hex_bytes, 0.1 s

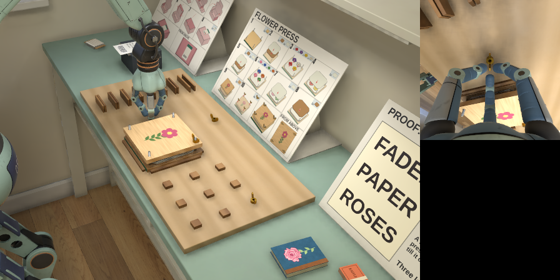R -151 790 1203, 0 100 0, 94 0 -34, 14, tips 0 -15 147, 13 8 147, -13 8 147. Base. Camera 1632, 2 59 81, 100 -3 0

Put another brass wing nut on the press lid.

801801813800800800E76800800800800800800800800800800800800
